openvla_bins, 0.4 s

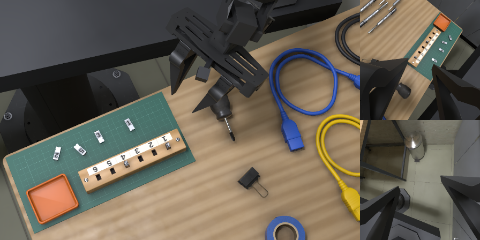R -729 108 745, 38 64 67, -73 65 -20, 66. L 12 -35 836, -40 63 66, -74 -65 17, 39. Camera 944, 2 -33 -94

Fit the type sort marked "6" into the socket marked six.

128 128 128 128 128 128 255 80 169 144 122 152 177 135
